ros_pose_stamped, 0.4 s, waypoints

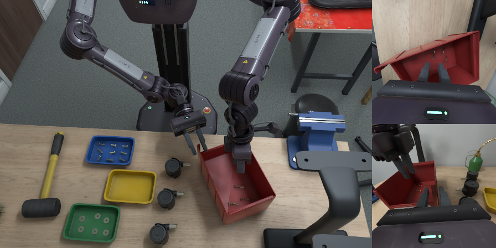R 597 182 100, 89 42 -17, 43 -90 -3, 26. L 653 308 119, 22 9 -97, 97 4 22, 23. Camera 1050 213 936, -54 -8 -83, -9 100 -4
right_pose: {position: {x: 0.5970, y: 0.1817, z: 0.1002}, orientation: {x: -0.749, y: -0.157, z: -0.625, w: 0.152}}
right_gripper: {position: 0.0260}
left_pose: {position: {x: 0.6531, y: 0.3082, z: 0.1187}, orientation: {x: 0.684, y: 0.719, z: 0.110, w: 0.048}}
left_gripper: {position: 0.0228}

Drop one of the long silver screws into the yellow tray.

right_pose: {position: {x: 0.5991, y: 0.1829, z: 0.0998}, orientation: {x: -0.750, y: -0.158, z: -0.624, w: 0.153}}
right_gripper: {position: 0.0170}
left_pose: {position: {x: 0.6524, y: 0.3082, z: 0.1195}, orientation: {x: 0.684, y: 0.719, z: 0.111, w: 0.049}}
